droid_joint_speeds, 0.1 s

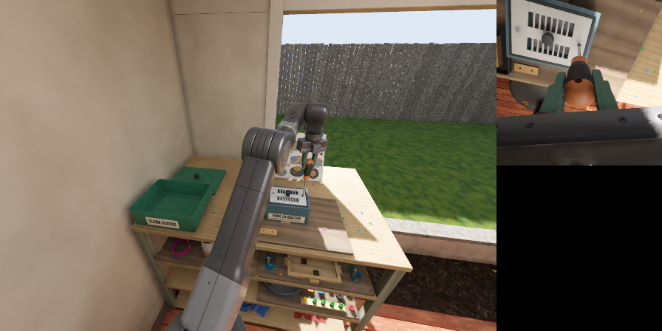R joints 51 57 25 0 98 -35, 449 -583 1147, -1 0 -100, -27 -96 0, 31. Torso joints 512. Camera -88 -41 1577, 77 -37 -52, -43 -90 0

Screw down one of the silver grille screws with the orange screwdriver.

[0.02, 0.00, -0.01, 0.03, -0.01, 2.16, 0.81, 0.000]
